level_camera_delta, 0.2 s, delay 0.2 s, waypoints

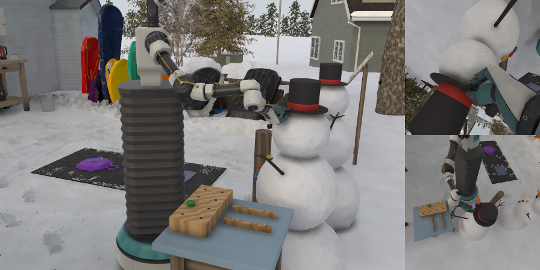R 384 382 1665, 78 -16 61, 12 99 10, 0, tips 16 39 124, 24 53 125, 6 52 125, -10 43 56, -22 42 51. Base. Camera 1451, 0 28 96, 100 0 0

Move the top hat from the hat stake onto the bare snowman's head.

R501501502500500500513t500492500i500508500m500511500r500499500l501499500 B500500500
